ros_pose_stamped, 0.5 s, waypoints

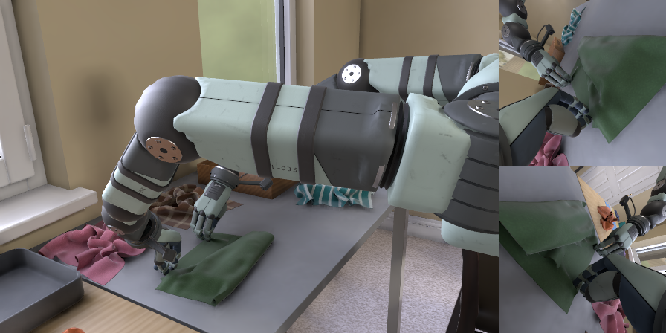R 621 -27 752, 24 8 -97, -17 98 4, 0, tips 10 42 101, 16 43 104, 3 45 104, -10 42 103. L 599 125 753, 17 -1 -99, -16 99 -4, 0, tips 12 -40 101, 18 -48 105, 3 -44 103, -11 -43 102. Base. Camera 13 657 1223, 55 -77 -33, -82 -57 -4
right_pose: {position: {x: 0.6212, y: -0.0272, z: 0.7519}, orientation: {x: -0.083, y: 0.988, z: 0.029, w: 0.126}}
right_gripper: {position: 0.0000}
right_thumb: {thumb_x: 0.0104, thumb_y: 0.0424, thumb_z: 0.1005}
right_index: {index_x: 0.0164, index_y: 0.0433, index_z: 0.1037}
right_middle: {middle_x: 0.0033, middle_y: 0.0448, middle_z: 0.1040}
right_ring: {ring_x: -0.0105, ring_y: 0.0417, ring_z: 0.1026}
left_pose: {position: {x: 0.5994, y: 0.1245, z: 0.7527}, orientation: {x: -0.084, y: 0.993, z: -0.014, w: 0.085}}
left_gripper: {position: 0.0000}
left_thumb: {thumb_x: 0.0117, thumb_y: -0.0404, thumb_z: 0.1010}
left_index: {index_x: 0.0175, index_y: -0.0484, index_z: 0.1050}
left_middle: {middle_x: 0.0031, middle_y: -0.0438, middle_z: 0.1033}
left_ring: {ring_x: -0.0107, ring_y: -0.0429, ring_z: 0.1022}
base: {forward: 0.0000, left: 0.0000, turn_left: 0.000}

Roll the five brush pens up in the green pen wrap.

right_pose: {position: {x: 0.6163, y: -0.0292, z: 0.7636}, orientation: {x: -0.083, y: 0.989, z: 0.025, w: 0.117}}
right_thumb: {thumb_x: 0.0135, thumb_y: 0.0463, thumb_z: 0.0991}
right_index: {index_x: 0.0173, index_y: 0.0389, index_z: 0.1020}
right_middle: {middle_x: 0.0033, middle_y: 0.0427, middle_z: 0.1030}
right_ring: {ring_x: -0.0105, ring_y: 0.0416, ring_z: 0.1026}
left_pose: {position: {x: 0.5931, y: 0.1242, z: 0.7610}, orientation: {x: -0.083, y: 0.991, z: -0.006, w: 0.108}}
left_thumb: {thumb_x: 0.0139, thumb_y: -0.0481, thumb_z: 0.0980}
left_index: {index_x: 0.0171, index_y: -0.0388, index_z: 0.1012}
left_middle: {middle_x: 0.0041, middle_y: -0.0429, middle_z: 0.1028}
left_ring: {ring_x: -0.0107, ring_y: -0.0427, ring_z: 0.1022}
